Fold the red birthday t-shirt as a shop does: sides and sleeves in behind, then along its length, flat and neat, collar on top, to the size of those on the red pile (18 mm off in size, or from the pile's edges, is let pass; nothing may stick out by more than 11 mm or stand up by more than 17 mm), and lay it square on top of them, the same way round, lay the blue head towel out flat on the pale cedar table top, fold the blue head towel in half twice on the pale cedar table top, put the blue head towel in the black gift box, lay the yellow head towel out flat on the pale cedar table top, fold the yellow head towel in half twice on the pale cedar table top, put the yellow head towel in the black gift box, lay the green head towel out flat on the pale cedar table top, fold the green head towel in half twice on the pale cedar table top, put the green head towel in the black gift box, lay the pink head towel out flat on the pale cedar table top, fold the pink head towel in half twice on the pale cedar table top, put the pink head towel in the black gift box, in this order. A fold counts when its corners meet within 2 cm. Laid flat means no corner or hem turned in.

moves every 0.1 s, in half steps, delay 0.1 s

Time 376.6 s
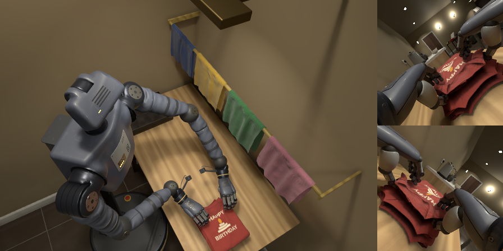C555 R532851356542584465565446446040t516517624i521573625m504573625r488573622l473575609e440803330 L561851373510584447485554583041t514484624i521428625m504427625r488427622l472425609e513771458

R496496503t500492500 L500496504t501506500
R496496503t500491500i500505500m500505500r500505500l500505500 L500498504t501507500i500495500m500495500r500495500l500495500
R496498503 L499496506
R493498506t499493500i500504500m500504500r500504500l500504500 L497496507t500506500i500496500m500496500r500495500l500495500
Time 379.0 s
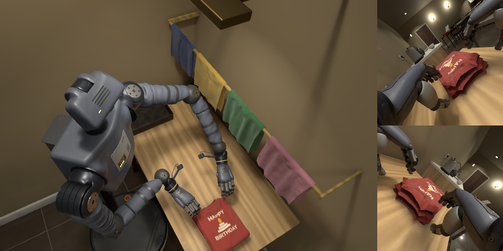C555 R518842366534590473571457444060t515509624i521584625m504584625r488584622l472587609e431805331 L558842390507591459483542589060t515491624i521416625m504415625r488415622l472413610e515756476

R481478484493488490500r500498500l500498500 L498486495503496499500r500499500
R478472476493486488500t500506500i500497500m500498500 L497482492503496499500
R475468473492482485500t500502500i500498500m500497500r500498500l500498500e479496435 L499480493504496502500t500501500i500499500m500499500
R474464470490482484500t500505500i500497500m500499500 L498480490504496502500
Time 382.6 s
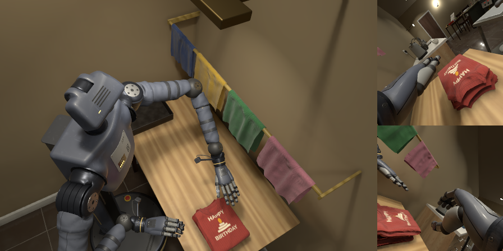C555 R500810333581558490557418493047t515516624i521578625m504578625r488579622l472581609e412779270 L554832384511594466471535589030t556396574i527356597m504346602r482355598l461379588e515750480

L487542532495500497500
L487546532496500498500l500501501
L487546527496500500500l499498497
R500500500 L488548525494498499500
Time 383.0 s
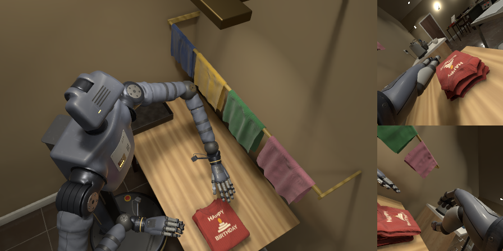C555 R500810333581558490557418493047t515516624i521578625m504578625r488579622l472581609e412779270 L552842390512592463471539588030t556396574i527356597m504346602r482355598l461380589e509759483

L490548522495498497500
L490548517495500497500
L493548515
L494550513496500498500l500498497
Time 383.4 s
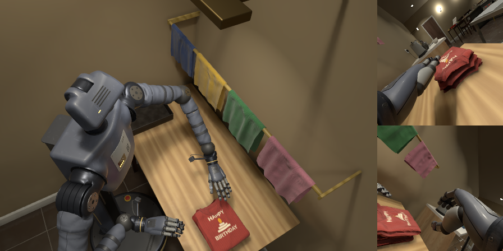C555 R500810333581558490557418493047t515516624i521578625m504578625r488579622l472581609e412779270 L550852394513591460472542586030t556396574i527357597m504346602r482355598l460379588e503767482

L496550509
L496546505
L498538504
L499530502
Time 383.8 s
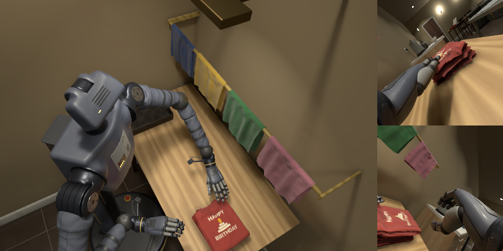C555 R500810333581558490557418493047t515516624i521578625m504578625r488579622l472581609e412779270 L549861396514590459472544585030t556396574i527357597m504346602r482355598l461380588e501773479

L497522501
hold
L500502500
hold
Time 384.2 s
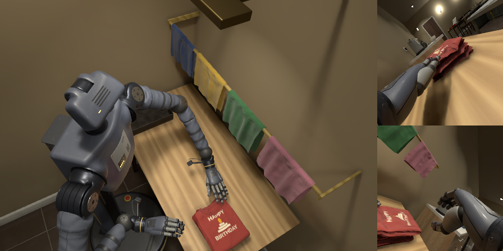C555 R500810333581558490557418493047t515516624i521578625m504578625r488579622l472581609e412779270 L549865396514590459472544586030t556396574i527357597m504346602r482355598l461380588e500776476

hold
hold
L500502500
L500504500
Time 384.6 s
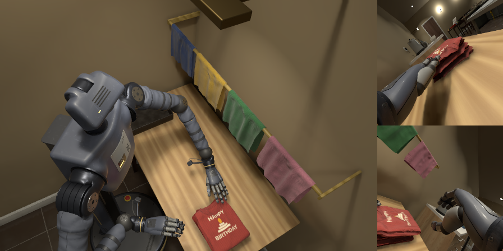C555 R500810333581558490557418493047t515516624i521578625m504578625r488579622l472581609e412779270 L549865396514590459472543586030t556396574i527357597m504346602r482355598l461380588e500776476

hold
L500502500
L500504500
L500506500
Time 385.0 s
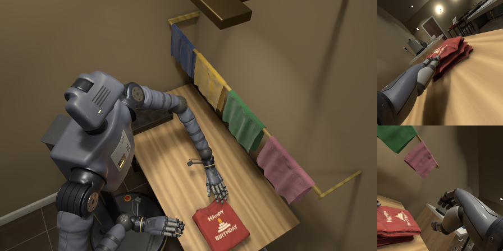C555 R500810333581558490557418493047t515516624i521578625m504578625r488579622l472581609e412779270 L549866396514590459472544586030t556396574i527357597m504346602r482355598l461379588e500776475

L500506500
L500506500
L500506500
L500506500
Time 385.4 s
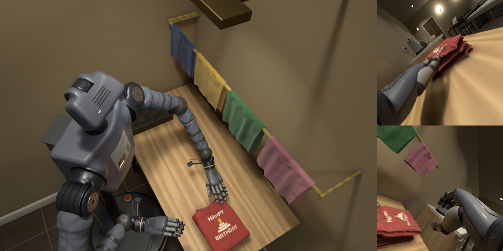C555 R500810333581558490557418493047t515516624i521578625m504578625r488579622l472581609e412779270 L549867396514590459472543586030t556396574i527356597m504346602r482355598l461379588e500777475

hold
L498502499
hold
hold
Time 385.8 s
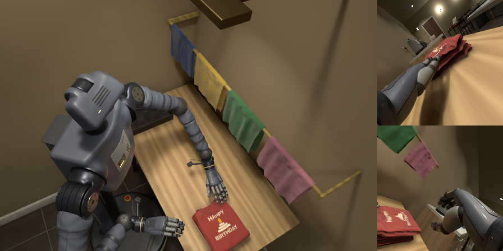C555 R500810333581558490557418493047t515516624i521578625m504578625r488579622l472581609e412779270 L549868396514590459472544586030t556396574i527356597m504346602r482355598l461379588e500778474

hold
L500492500
L500482500
L502472501499500502500
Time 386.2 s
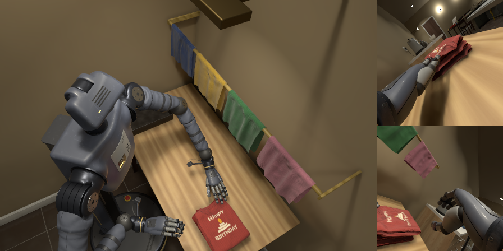C555 R500810333581558490557418493047t515516624i521578625m504578625r488579622l472581609e412779270 L549866396514590459472544586030t556396574i527356597m504346602r482355598l461379588e500776475

L502468501
L498470499500498500500l500501501
L493476497500496500500l499498497
L482482492500494500500
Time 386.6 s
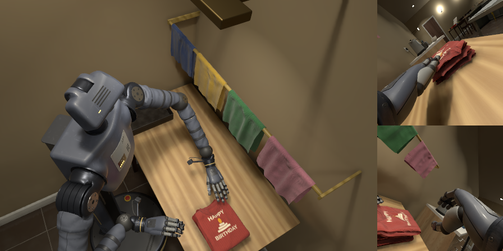C555 R500810333581558490557418493047t515516624i521578625m504578625r488579622l472581609e412779270 L548860395514590459470543585030t556396574i527356597m504346602r482355598l461380589e500773480

L473486487498492499500
L461490480498492499500
L454492476500492500500
L452494475500494500500l500498497
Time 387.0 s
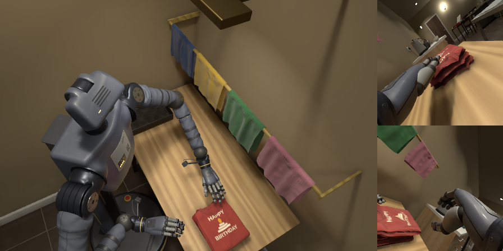C555 R500810333581558490557418493047t515516624i521578625m504578625r488579622l472581609e412779270 L541857391517590459465544583030t556396574i527356597m504346602r482355598l460379588e493776484

L454496476500496500500
L463498480500496500500
L474498486
L485500493
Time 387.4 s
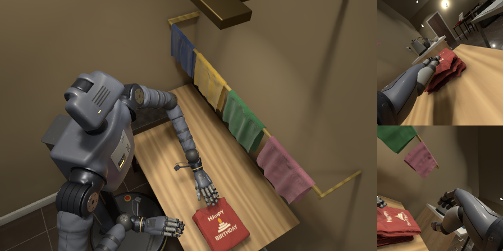C555 R500810333581558490557418493047t515516624i521578625m504578625r488579622l472581609e412779270 L533857388517590460463544582030t556396574i527356597m504346602r482355598l461380588e487780485

hold
hold
hold
L492498494500498500500
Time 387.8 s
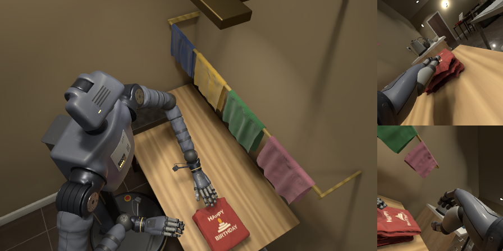C555 R500810333581558490557418493047t515516624i521578625m504578625r488579622l472581609e412779270 L532857387518590460463544582030t556396574i527356597m504346602r482355598l461380588e486781485

L482498487
L470500479500496500500
L464502477498494499500
L457502473498492499500
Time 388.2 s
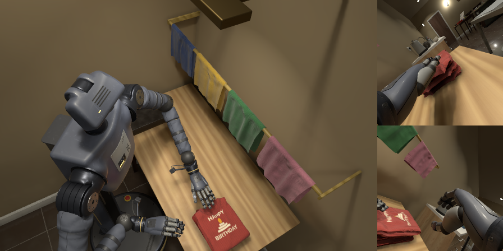C555 R500810333581558490557418493047t515516624i521578625m504578625r488579622l472581609e412779270 L528857384518590460461544581030t556396574i527356597m504346602r482355598l461380588e482783484

L454502472500492500500
L454504472501492498500
L458506476501492498500
L465510481500494500500
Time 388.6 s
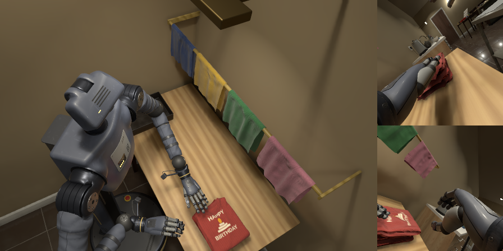C555 R500810333581558490557418493047t515516624i521578625m504578625r488579622l472581609e412779270 L517858377521590461456544578030t556396574i527356597m504346602r482355598l461379588e465793480

L470514484500494500500
L475524488
L479532493
L488530497
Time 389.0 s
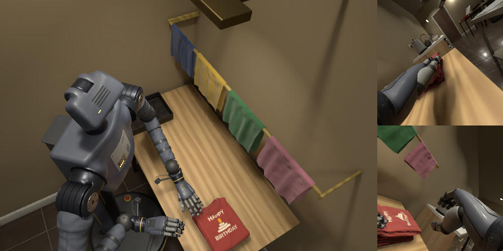C555 R500810333581558490557418493047t515516624i521578625m504578625r488579622l472581609e412779270 L512862375522590462454544577030t556396574i527356597m504346602r482355598l461379588e458796476

L492522498
L496512498
L498504499
hold
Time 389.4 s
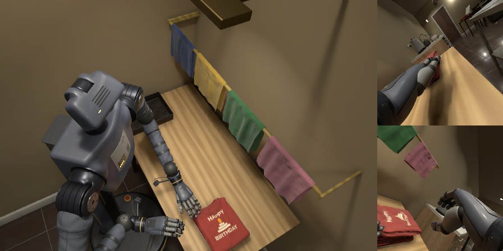C555 R500810333581558490557418493047t515516624i521578625m504578625r488579622l472581609e412779270 L511866374522590462454544577030t556396574i527356597m504346602r482355598l461379588e456797474

hold
hold
hold
L502500501
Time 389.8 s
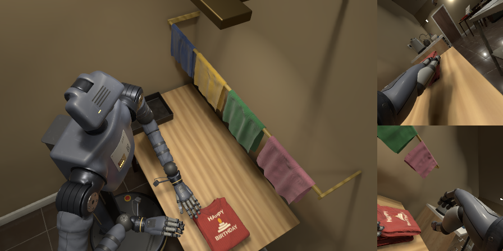C555 R500810333581558490557418493047t515516624i521578625m504578625r488579622l472581609e412779270 L511866374522590462454544577030t556396574i527356597m504346602r482355598l461379588e456797474

hold
L502500501l500501501
hold
Ll499498497
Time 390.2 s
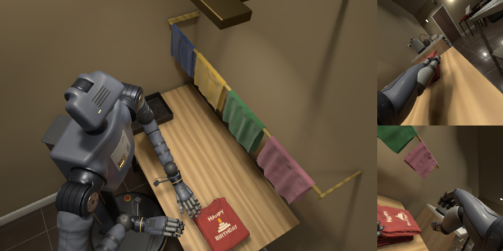C555 R500810333581558490557418493047t515516624i521578625m504578625r488579622l472581609e412779270 L511866374522590462454544577030t556396574i527356597m504346602r482355598l461380589e456797474

Ll499496495
L499502502
L499504502
L500508500
